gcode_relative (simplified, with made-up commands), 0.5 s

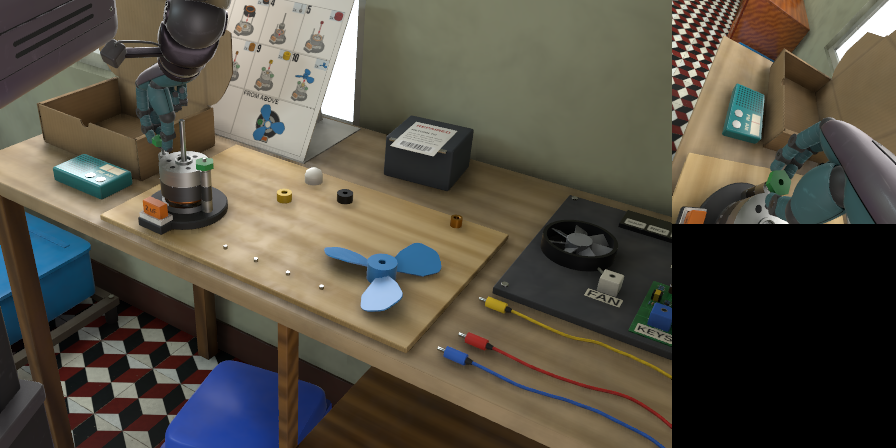R 489 39 119, 1 1 -100, 68 74 2, 20, tips 15 27 125, 24 61 126, 6 62 126, -10 43 56, -22 42 51. Base. Camera -455 -411 583, 84 16 -51, 20 -98 3

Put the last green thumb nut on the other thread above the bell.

G91 G1 X0.4 Y-1.1 Z-5.9 A0.0 B0.0 C0.0 S5.0
M100 (thumb) 1.1 0.4 -0.4
M100 (index) -0.7 -0.5 -1.1
